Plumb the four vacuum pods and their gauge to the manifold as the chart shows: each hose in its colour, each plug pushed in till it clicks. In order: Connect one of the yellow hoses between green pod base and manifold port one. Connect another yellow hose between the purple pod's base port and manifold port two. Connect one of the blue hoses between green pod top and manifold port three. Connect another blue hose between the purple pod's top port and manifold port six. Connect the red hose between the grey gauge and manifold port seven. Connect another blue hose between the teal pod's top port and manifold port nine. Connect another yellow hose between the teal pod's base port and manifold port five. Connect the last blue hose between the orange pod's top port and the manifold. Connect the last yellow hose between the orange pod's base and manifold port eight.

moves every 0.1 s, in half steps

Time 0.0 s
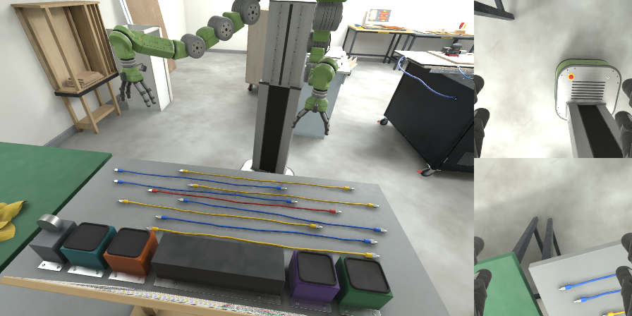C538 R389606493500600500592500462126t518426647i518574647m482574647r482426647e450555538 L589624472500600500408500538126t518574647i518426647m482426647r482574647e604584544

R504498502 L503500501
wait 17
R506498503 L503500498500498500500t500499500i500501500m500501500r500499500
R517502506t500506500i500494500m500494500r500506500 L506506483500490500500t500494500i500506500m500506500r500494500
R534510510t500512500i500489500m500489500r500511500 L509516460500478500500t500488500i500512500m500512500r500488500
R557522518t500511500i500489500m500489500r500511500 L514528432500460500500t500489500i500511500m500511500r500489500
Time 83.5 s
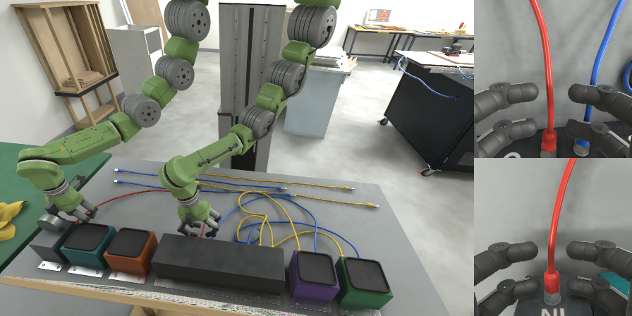C538 R375658362501600501599499487023t519480631i518519630m482520631r482480631e425581419 L479657355521598497597478492024t518520630i518480631m482478631r482520630e521586411

R504488507r500501500 L504478519500498500500t500499500m500503500
R505482509500502500500 L507466524500492500500
R509470523500510500500 L525460539499480503500
R516462544500520500500 L546462555500466504500
R530462571500536500500 L564476562501452506500
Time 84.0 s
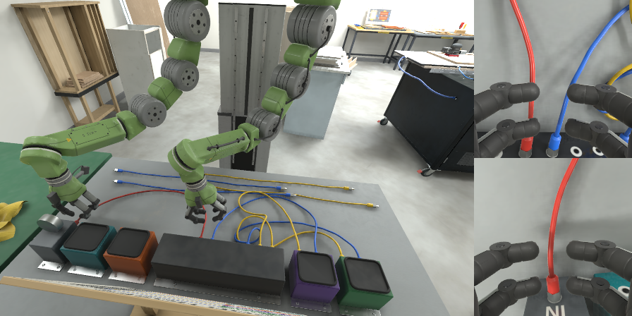C538 R376652367501600501598499480022t519481631i518519630m482520631r482481631e428584424 L483650363520598499598480505022t518519630i518481631m482481631r482519631e527592418

R541470587500550500500 L575488561500444507500
R550484586500560500500 L579496556500440507500
R555494575502564499500 L578500552500438507500
R556502565502566499500 L576504548500438507500
R554504561502566499500 L577504550499438505500
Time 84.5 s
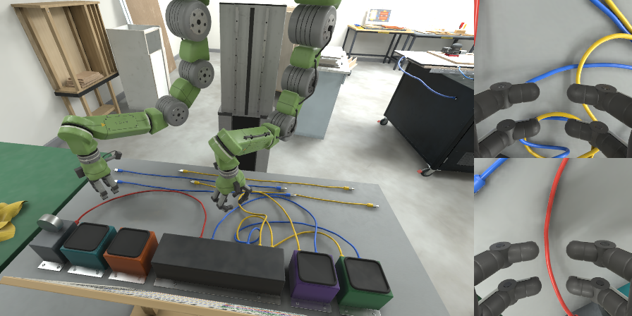C538 R389648389500600499571499429022t519481631i518519630m482520631r482481631e443593441 L504648379509599506580489559022t518519630i518481631m482481631r482519631e545601432

R555504563502566499500 L577504550496438505500
R558502564502566499500 L578504552496438505500
R559504563500566500500 L577504553496438505500
R557506562500566500500 L575506549495440503500
R555512558502564499500 L568514546494446501500
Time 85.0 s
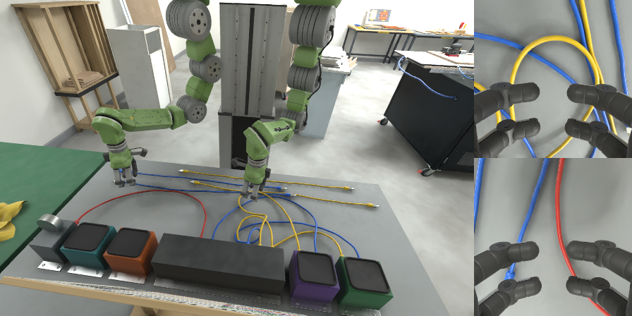C538 R404649405500600499518499402022t519481631i518519630m482520631r482481631e458598456 L523649392502600504537496593022t518519630i518481631m482481631r482519631e562605451

R550516554502560499500 L561518541494452501500
R538516542502546499500 L546516531496462500500
R526512529502532499500 L531510521496474500500
R512506514500516500500 L513504511497486499500
L505502504
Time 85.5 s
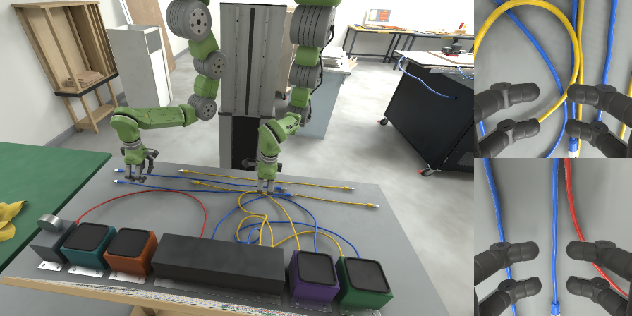C538 R411652413500600500487500401022t519481631i518519630m482520631r482481631e467599465 L532652398500600500513500599022t518519630i518481631m482481631r482519631e569604464

hold
hold
hold
hold
L499500503
hold
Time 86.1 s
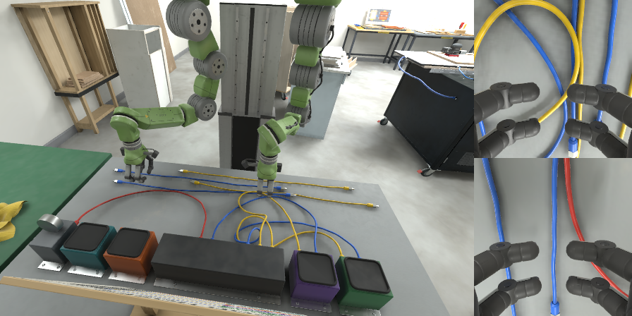C538 R411652413500600500487500401022t519481631i518519630m482520631r482481631e467599465 L532652398501600500513500599022t518519630i518481631m482481631r482519631e569604463

hold
hold
R517496490 L518494494
R539492475 L539490487500498500500
R565488457502500499500 L564488479501494502500
R583488447 L581490472501494502500
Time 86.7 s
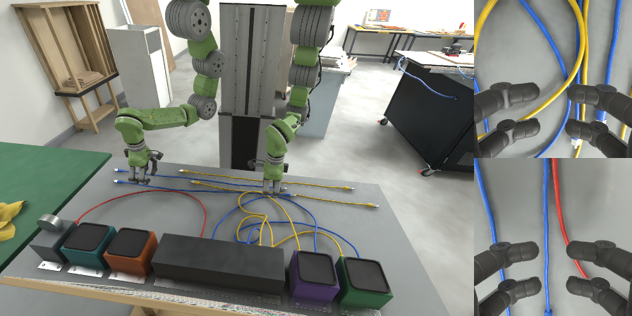C538 R416651410500600500487500401022t519481631i518519630m482520631r482481631e467599466 L537651396500600500512500599022t518519630i518481631m482481631r482519631e567604465

R583498445500498500500 L581500472500494500500
R571508452499498498500 L571510475499494498500
R552512465 L553512483
R533510476 L533510490499498498500
R517506490 L516506495
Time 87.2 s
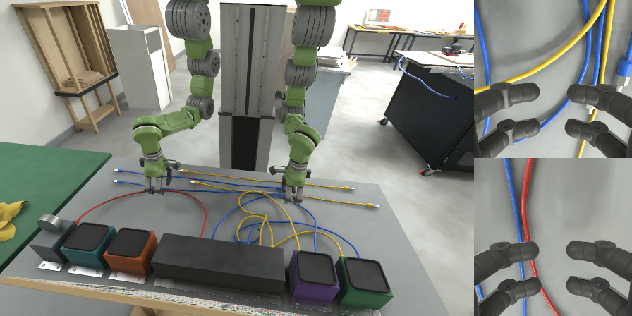C538 R434652398500600501488501401022t519481631i518519630m482520631r482481631e465600467 L554652390499600501507500600022t518519630i518481631m482481631r482519631e562604465

R506502499
hold
hold
hold
B499499500
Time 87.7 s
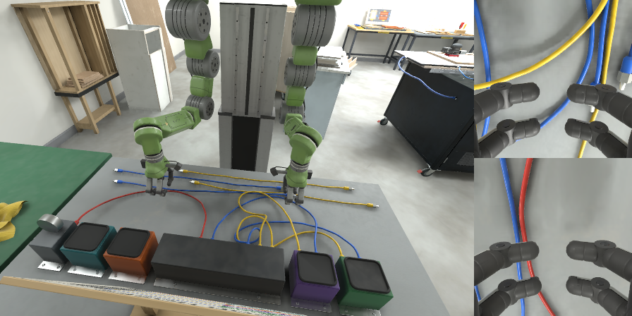C538 R435653397500600500488500401022t519481631i518519630m482520631r482481631e465600467 L555653390500600500507500600022t518519630i518481631m482481631r482519631e562604465

B496492500
B489478499
B482464498
B478456497
B477454497
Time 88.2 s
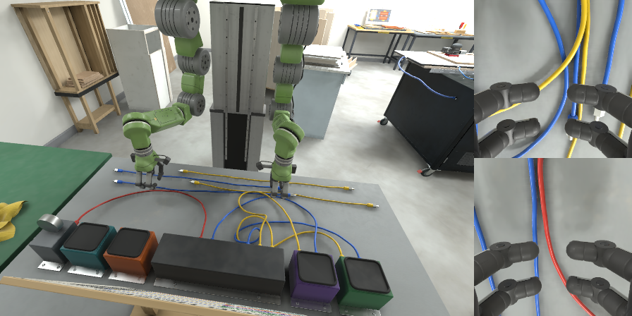C538 R421653407500600500488500401022t519481631i518519630m482520631r482481631e453600475 L541653399500600500508500600022t518519630i518481631m482481631r482519631e550604473

B479458498
B485469499
B493485499
hold
hold
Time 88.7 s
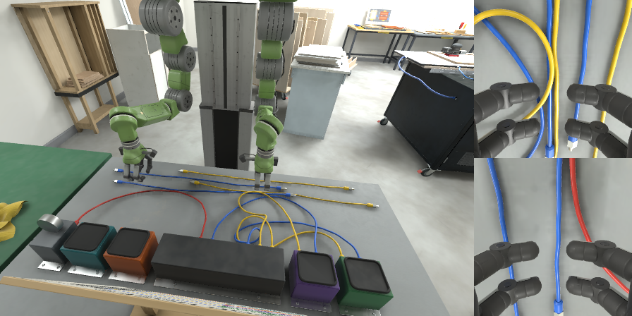C538 R410653414500600500487500401022t519481631i518519630m482520631r482481631e440600484 L530653405500600500508500600022t518519630i518481631m482481631r482519631e537604480

hold
hold
hold
hold
hold
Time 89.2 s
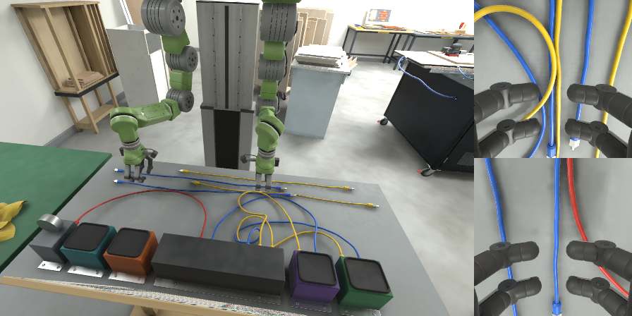C538 R410653414501600500487500401022t519481631i518519630m482520631r482481631e441600483 L530653405500600500508500600022t518519630i518481631m482481631r482519631e538604480

hold
hold
hold
R488504503
R466512506
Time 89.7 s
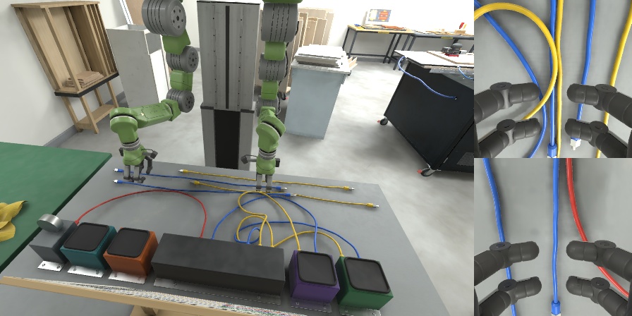C538 R409653414500600500487501401022t519481631i518519630m482520631r482481631e441600483 L531653405500600500508500600022t518519630i518481631m482481631r482519631e538604480

R445520509
R429526509
R424532509
R429532509
R448534507499498503500
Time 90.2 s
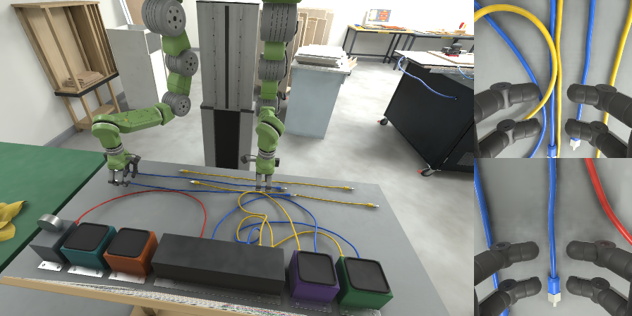C538 R392660415501600500487501401022t519481631i518519630m482520631r482481631e438602477 L530653405500600500508500600022t518519630i518481631m482481631r482519631e538604480

R468532505t500503500i500497500m500497500r500503500
R484524505t500505500i500495500m500495500r500505500
R495514503i500495500m500495500r500505500
Rt500503500i500495500m500495500r500505500
Rt500503500i500495500m500498500r500502500
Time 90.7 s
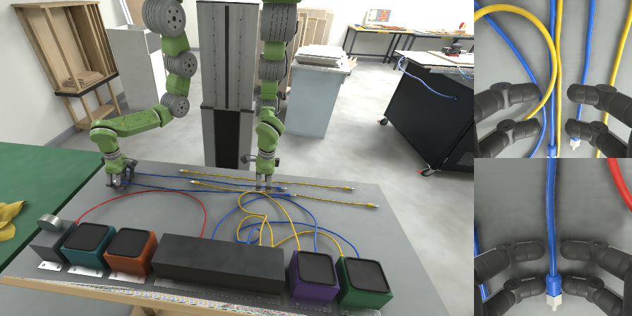C538 R388666416500600500488500401011t519486631i518513631m482515631r482486631e436602475 L530653405500600500508500600022t518519630i518481631m482481631r482519631e538604480

Rt500503500i500495500m500501500r500500499
Rt500503500i500495500m500500499r500500499
Rt500504500i500495500
Rt500504500i500495500
Rt500504499i500494499
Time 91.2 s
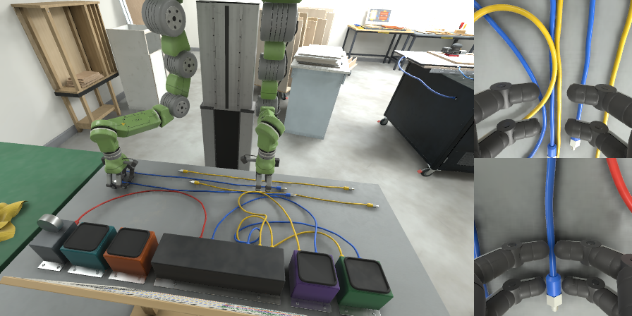C538 R388666416500600500488500401003t519490632i518509632m482515630r482485630e437602475 L530653405500600500508500600022t518519630i518481631m482481631r482519631e538604480

Rt500505499i500499499 L497500502
R501498502t500506495i500490494m500491496r500509496 L486500499
R501494502t500512491i500481487m500482490r500518490 L473498497
R504482500t500516487i500474480m500476484r500524484 L460498495
R506468499t500515489i500477483m500480487r500521487 L450500494
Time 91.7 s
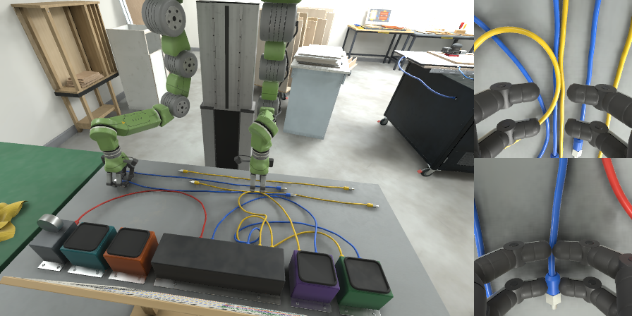C538 R388663416500600500488500401000t519492631i518507631m482512629r482487630e437602475 L524653404500600500508500600022t518519630i518481631m482481631r482519631e539604478

R498456497t500515489i500476483m500479487r500522486 L445500493
R483450494t500515488i500476482m500479486r500523485 L445498493
R463450492t500516488i500475481m500478485r500523484 L445498493498498501500
R442452487 L445500493
R432454486 L445500493
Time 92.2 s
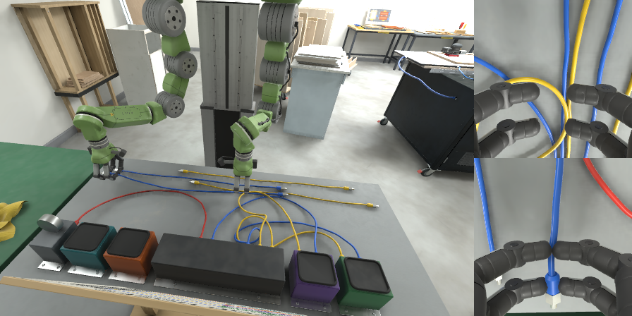C538 R379651413500600500488500401000t519492631i518507631m482512629r482487630e432600470 L509653401501600500507500600022t518519630i518481631m482481631r482519631e539605472

R431454485500498500500r500524484 L445498493501498502500
R432454486 L446498494
R432452486501498502500 L448498493
R435454487 L448498493
R435454487 L448498493
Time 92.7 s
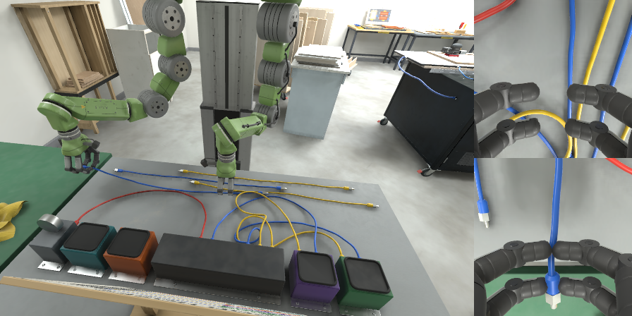C538 R363641409500600500490500401000t519492631i518507630m482512629r482487630e419594460 L496653399500600500506500600022t518519630i518481631m482481631r482519631e535605463

R434454485500498500500 L448500493
R436456486 L450498494
R450464490 L460498495
R467474496 L473498497
R486486499
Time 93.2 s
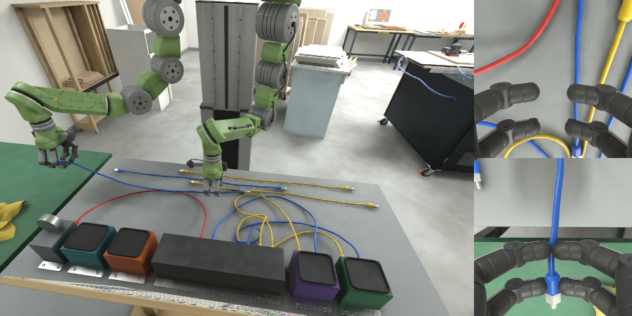C538 R348631406500600500491500400000t519492631i518507630m482512629r482487630e407587452 L484653397500600500506500600022t518519630i518481631m482481631r482519631e530605457

R498492501
L504500502
hold
hold
hold
hold
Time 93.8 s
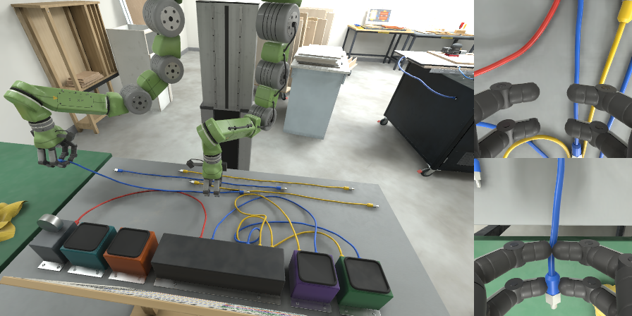C538 R348631405500600500491500400000t519492631i518507630m482512629r482487630e407587452 L484653397500600500506500600022t518519630i518481631m482481631r482519631e530605457

B500498500
B499497500
B499496500
B499495500
B499494500
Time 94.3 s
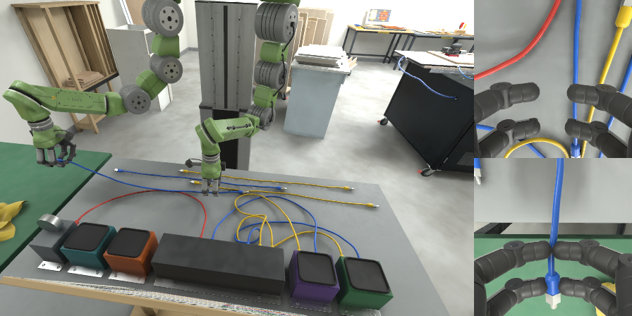C538 R347631406500600500491500400000t519492631i518507630m482512629r482487630e405587453 L482653398500600500506500600022t518519630i518481631m482481631r482519631e529605458

B498493500
B498492500
B498491500
B498491500
B497490500
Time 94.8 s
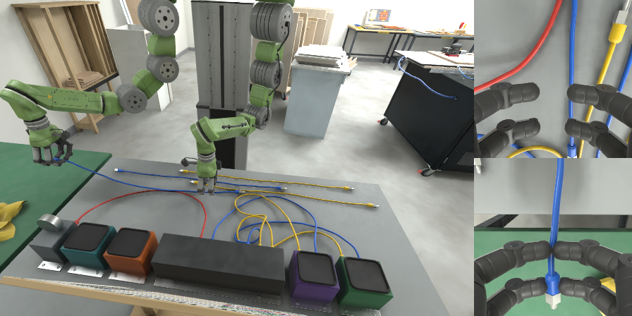C538 R343631407500600500491500400000t519492631i518507630m482512629r482487630e401587454 L478653399500600500506500600022t518519630i518481631m482481631r482519631e525605459

B497490500
B498489500
B498489499
B497489500
B497490500
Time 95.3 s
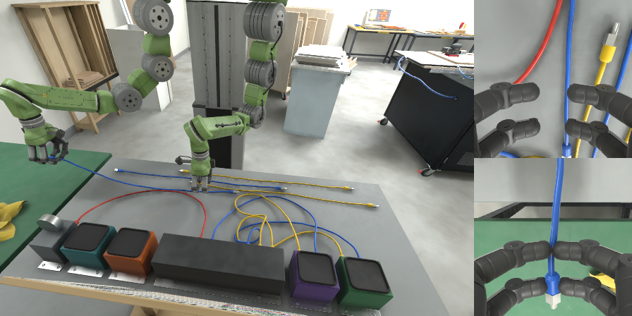C538 R337631410500600500490500400000t519492631i518507630m482512629r482487630e396587456 L472653401500600500506500600022t518519630i518481631m482481631r482519631e519605461

B498490500
B498491500
B498491500
B498492500
B498492500
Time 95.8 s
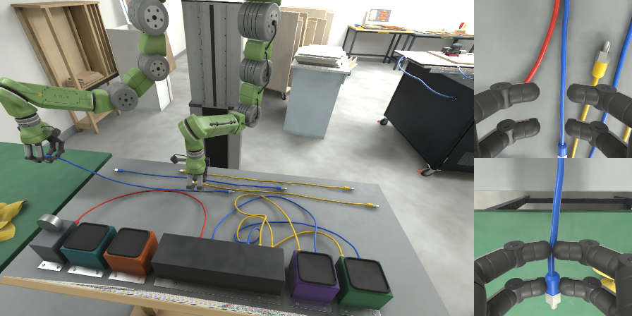C538 R332631411500600500490500400000t519492631i518507630m482512629r482487630e391587458 L468653403500600500506500600022t518519630i518481631m482481631r482519631e515605463

B498493500
B499494500
B499496500
B499497500
hold
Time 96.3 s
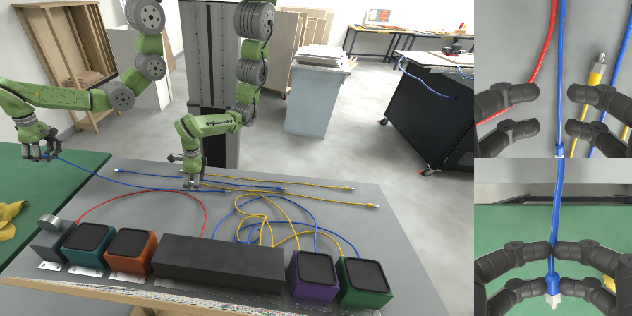C538 R329631413500600500490500400000t519492631i518507630m482512629r482487630e388587459 L465653404500600500506500600022t518519630i518481631m482481631r482519631e512605464

hold
B500499500
B500497500
B499495500
B498493500
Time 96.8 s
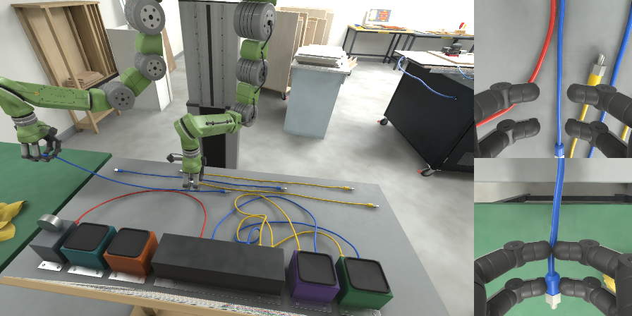C538 R329631413500600500490500400000t519492631i518507630m482512629r482487630e387587459 L464653405500600500506500600022t518519630i518481631m482481631r482519631e511605464

B498492500
B498491499
B498490499
B498490500
B498490500
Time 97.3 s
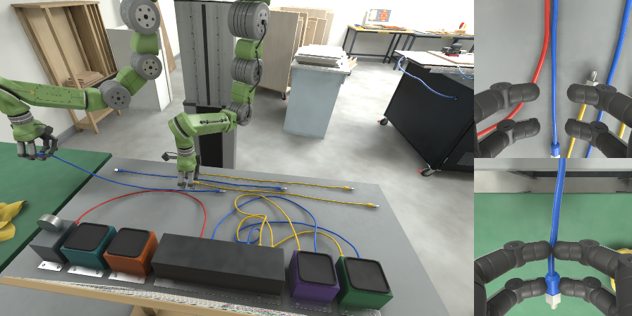C538 R324631415500600500490500400000t519492631i518507630m482512629r482487630e382587461 L459653406500600500507500600022t518519630i518481631m482481631r482519631e506605466

B498491500
B498492500
B498494500
B499495500
hold
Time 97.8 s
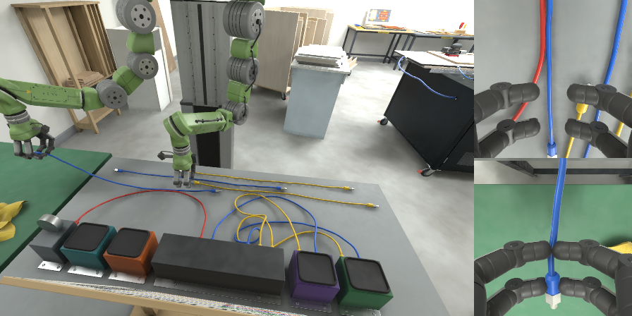C538 R320631416500600500490500400000t519492631i518507630m482512629r482487630e379587463 L456653408500600500507500600022t518519630i518481631m482481631r482519631e503605467

hold
hold
hold
hold
hold
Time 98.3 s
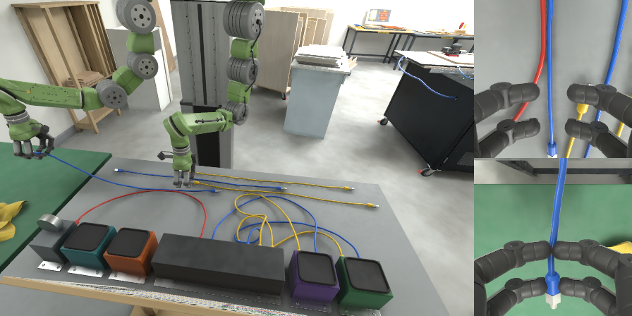C538 R320631416500600500490500400000t519492631i518507630m482512629r482487630e379587463 L456653408500600500506500600022t518519630i518481631m482481631r482519631e502605467

L514504501503498501500
L533510497507498500500
L556520493513496499500
L571526491518494499500
L577532493518494499500
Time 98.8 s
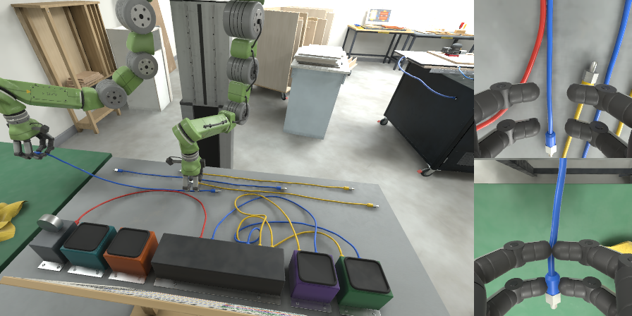C538 R320631416500600500490500400000t519492631i518507630m482512629r482487630e379587463 L466657407500600509504491600022t518519630i518481631m482481631r482519631e504605467

L573534495515494498500
L555534498510496497500
L534532503t500498500i500503500m500503500r500497500
L516524504502500499500t500496500i500505500m500505500r500495500
L507514505500500500500i500505500m500505500r500495500
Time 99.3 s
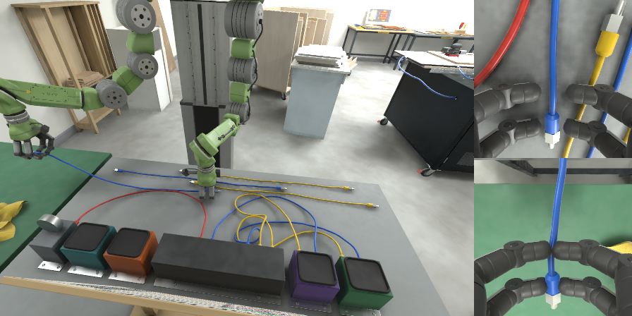C538 R320631416500600500490500400000t519492631i518507630m482512629r482487630e379587463 L478665407500598518500482598018t518517630i518483631m482483631r482517631e506605468

Lt500497500i500505500m500505500r500494500
L502502503t500497500i500505500m500505500r500494500
Lt500497500i500505500m500499500r500500499
Lt500496500i500505500m500499500
Lt500496500i500505500
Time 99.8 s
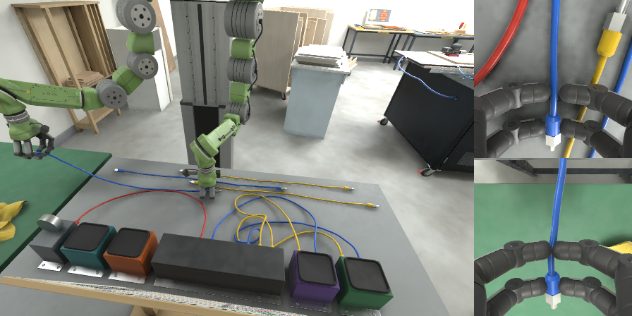C538 R320631416500600500490500400000t519492631i518507630m482512629r482487630e379587463 L478666407500599517500483599007t518513630i518490631m482486631r482514631e506606468

Lt500496500i500505500
Lt500496500i500506500
Lt500495499i500503499
Lt500494496i500510494m500509496r500491496
Lt500488491i500519486m500519489r500481489
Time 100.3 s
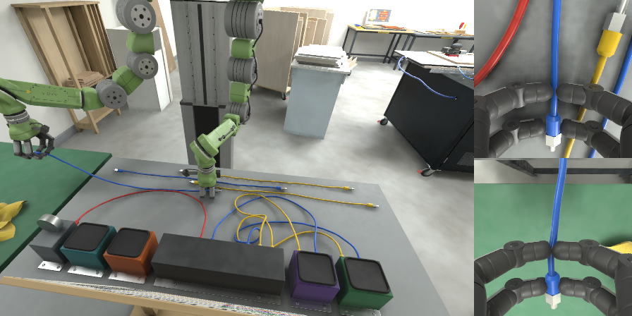C538 R320631416500600500490500400000t519492631i518507630m482512629r482487630e379587463 L478666407500599517500483599002t518510632i518492632m482486630r482514630e506606468

L501496502t500484487i500526479m500524483r500476483
L500490500m500523484r500477484
L496476500t500484488i500525481
L492464502
L492464502
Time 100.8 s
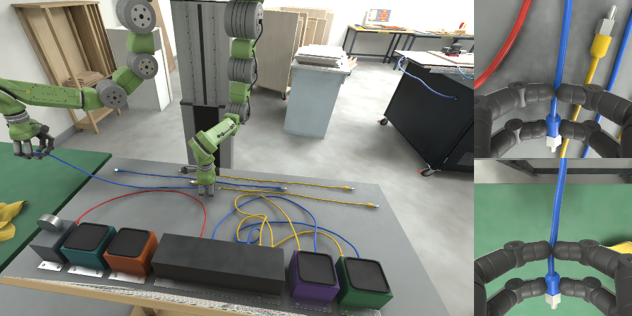C538 R320631416500600500490500400000t519492631i518507630m482512629r482487630e379587463 L477661407500599517501483599000t518509631i518494631m482488629r482513630e505605468

L494474501
L497486502
hold
hold
hold
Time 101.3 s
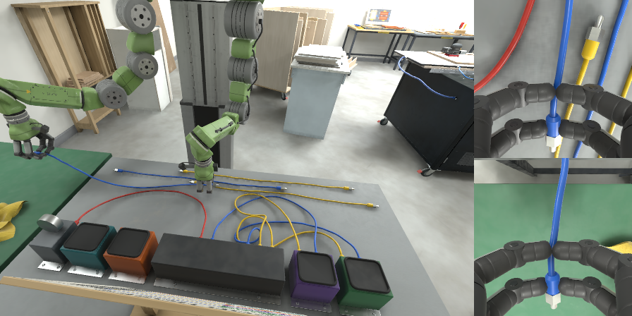C538 R320631416500600500490500400000t519492630i518507630m482512629r482487630e379587463 L475658407500599517501483599000t518509631i518494631m482488629r482513630e505605467

R519494493500496500500 L499492491500508500500
R541490483500490500500 L494482478498518501500
R571484468500480500500 L488470463497530502500
R593480457500474500500 L484464452497540502500
R606480452500468500500 L483470447497546502500
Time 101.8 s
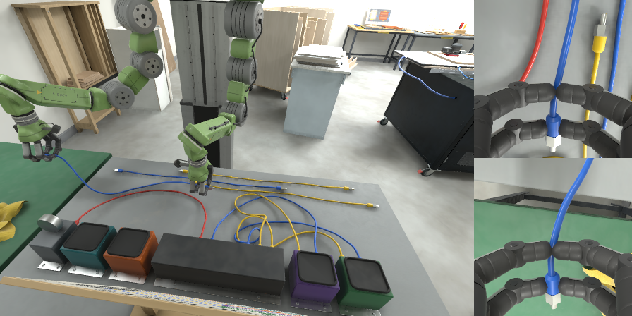C538 R336627409499600500506500400000t519492630i518507630m482512629r482487630e385587462 L472652398503599515524485596000t518509631i518494631m482488629r482513630e502603460

R611484452500462500500 L484478449495548503500
R611490452500456500500 L485488453495548503500
R612496454499452498500e541490499 L485496458495548503500
R612498454501452497500e537488497 L486500460495548503500e491490484
R610500455501452497500e533492493 L486498460496548505500e486494471
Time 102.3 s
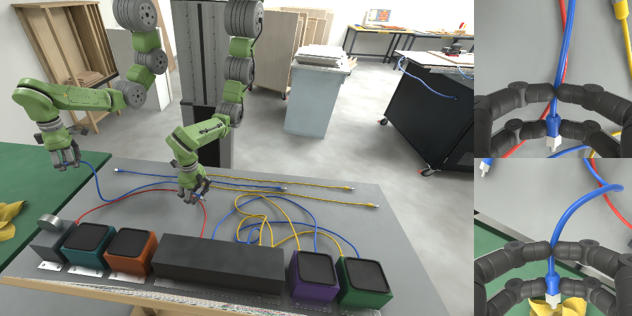C538 R364626396499600500545501411000t519492630i518507630m482512629r482487630e397586462 L468650386506599509564489577000t518509631i518494631m482488629r482513630e497599450

R607510454499450498500 L487500457496548505500
R605520453499450498500 L486498455496546505500
R597538455499450498500 L487500457496546505500
R589556458499450498500 L488500459496548505500
R584568458497450499500 L486500460499548505500
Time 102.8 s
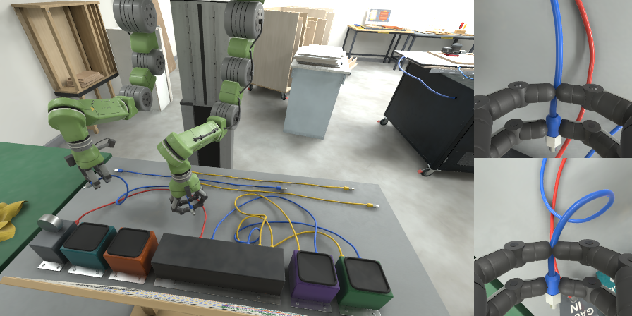C538 R390636384499600500580501440000t519492630i518507631m482512629r482487630e404589459 L465651374505600504590494542000t518509631i518494631m482488629r482513630e493597442

R582572457497452499500 L486500460499548505500
R579570457497452499500 L489508460499546505500
R571566454497454499500 L491516464499546505500m500523485
R554556453496460498500 L490522467499546505500r500477484
R536548451496466498500 L491522468499544505500
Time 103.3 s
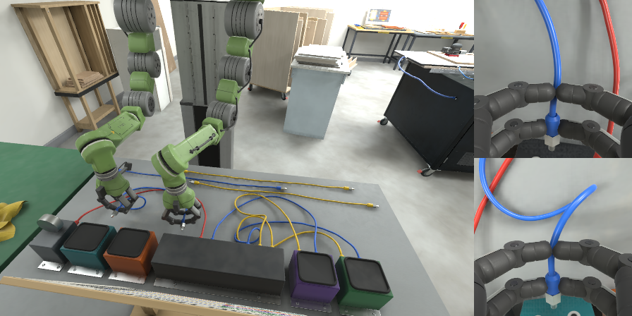C538 R407652373499600500596501473000t519492630i518507631m482512629r482487630e409591451 L462654364502600503600497505000t518509631i518494631m482488630r482512630e491593434

R521534460497476499500 L493518476499536505500
R510522473497484499500 L495512484499524503500
R503508489497492499500 L499506494499512503500
R499502498
hold
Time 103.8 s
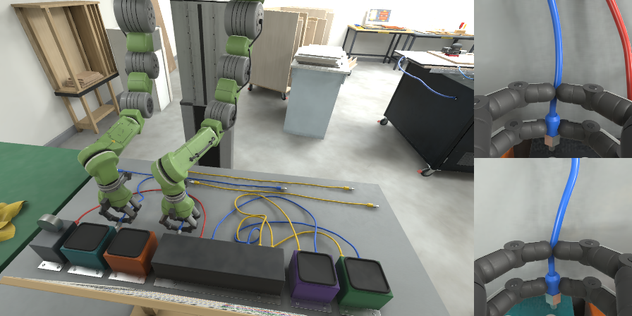C538 R410657367500600499599500486000t519492630i518507631m482512629r482487630e410589445 L460658360500600503599500486000t518509631i518494631m482488630r482512630e490591430

hold
hold
hold
R498498501
hold
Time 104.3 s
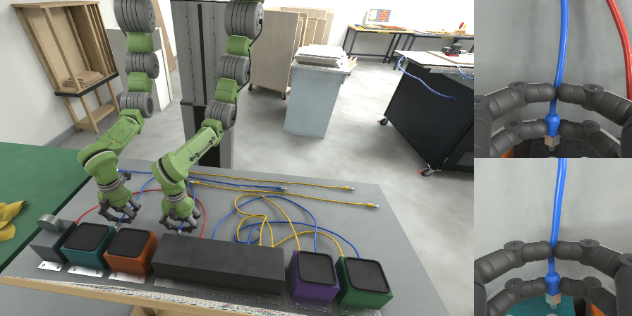C538 R410657367500600499599500486000t519492630i518507631m482512629r482487630e410590445 L460658360500600503599500486000t518509631i518494631m482488630r482512630e490591430

hold
hold
R498498497 L501498497499500498500
R497498490 L499498491
R494498482498500501500 L497496483497500499500
R495500480 L498496480
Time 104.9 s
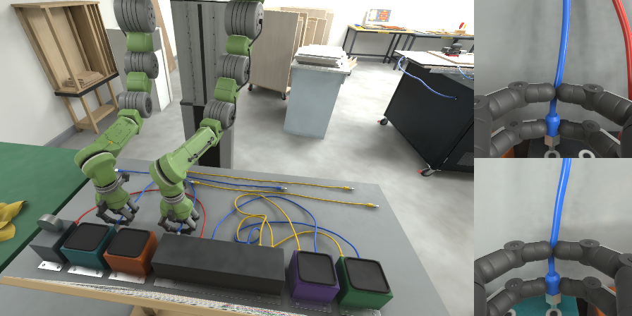C538 R409657365500600499599500486000t519492630i518507631m482512629r482487630e410588443 L460657358501600502599500486000t518509631i518494631m482488630r482512630e489589428

R495498480 L499498482
R498496485 L499498482
R499498487 L498498485
R498496485 L498496485
R496496481 L499496482
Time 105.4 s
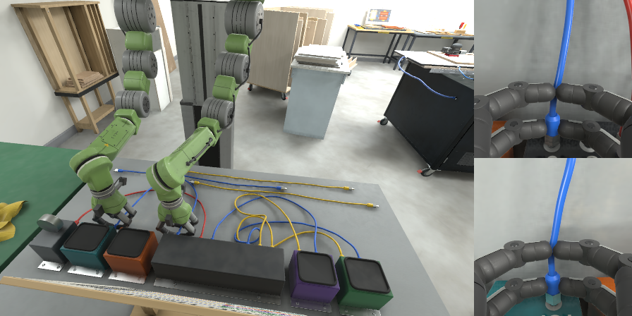C538 R408657360500600499599500486000t519492630i518507631m482512629r482487630e410586438 L460657354501600502599499486000t518509631i518494631m482488630r482512630e488586424

R497498479 L497496479
R497496479 L497496479
R497496479 L497496479
L497498483497500499500
hold
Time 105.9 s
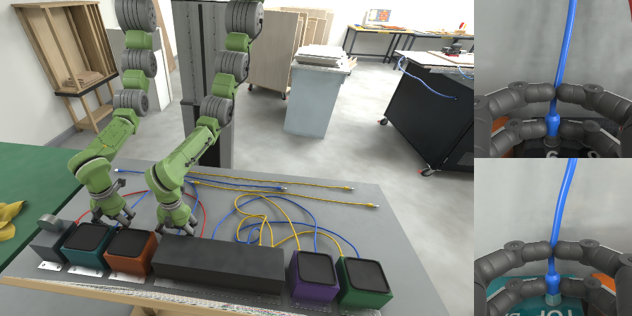C538 R408657359500600499599500486000t519492630i518507631m482512629r482487630e410584435 L459657352501600501599499487000t518509631i518494631m482488630r482512630e487583421

hold
Rt499515489r500523484 L500496488i500524481
R498498489t499509492i500483487m500484490r500517489 L499496491t500489491i500516487m500517489r500483489
R499498494t500498498i500498496m500496498r500505497 L499498494t500501497i500500496m500504497r500496497
R499498498t500490500i500510499m500506501r500495500 L499498498t500509500i500489500m500495501r500506501
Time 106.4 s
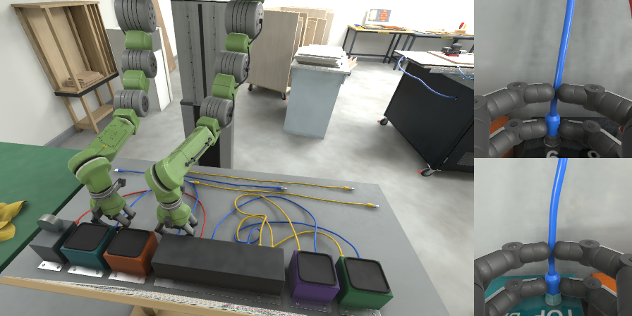C538 R408657359500600498599500486002t519490629i518508630m482512629r482487630e410585436 L459657352501600501599499487002t518511629i518492630m482487629r482513629e487584422

R501498502t500489501i500513500m500507501r500494501 L501498502t500510500i500487500m500493501r500507501
R501500506t500491502i500512501m500508502r500493502 L501500506502500499500t500508501i500488501m500492501r500508501
Rt500497501i500505501m500504501r500496501 L502498511t500503501i500495501m500496501r500504501
R501494509m500501500r500499500 Lr500501500
R501488509 L502488508t500499500
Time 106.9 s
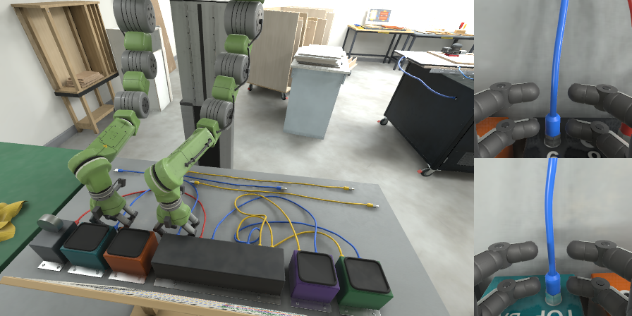C538 R408657359500600498599500486024t519480631i518520631m482520631r482480631e410586437 L459658352501600501599499487023t518520631i518480631m482480631r482520631e487585423

R502482511500502500500 L503480510m500501500
R506472522500508500500 L511470523500496500500
R510464538500516500500 L524464542500488500500
R518466563501528502500 L547466565500476500500
R525472583503540501500 L570472584500466500500
